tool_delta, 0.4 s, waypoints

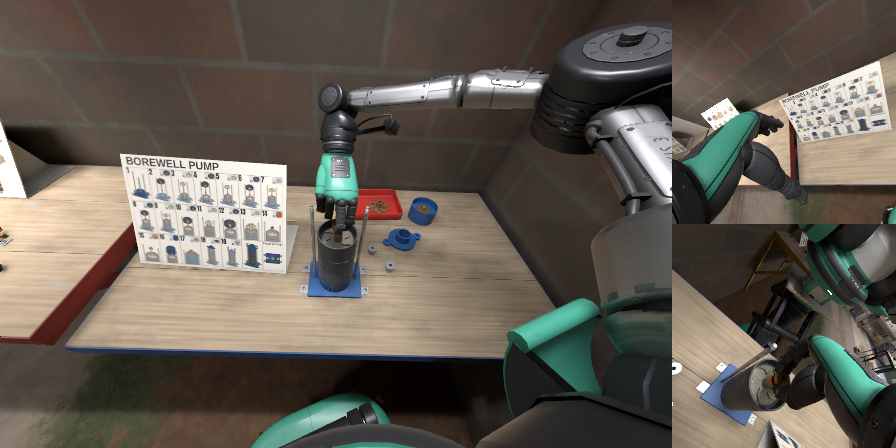R 23 335 328, -6 100 -4, 8 -3 -100, 16, tips 13 29 124, 23 58 124, 6 63 125, -10 43 56, -22 42 51. L -361 98 186, 0 100 0, 34 0 -94, 96, tips 15 12 123, 21 -106 124, 4 -106 125, -13 -107 122, -28 -104 102. Base. Head -20 40. Camera 1309, 3 72 69, 100 -4 0

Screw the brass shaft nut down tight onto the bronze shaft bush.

R497504500507496611485t503526491i498490496m500485492r500500500l501499501 L500500500 B500500500
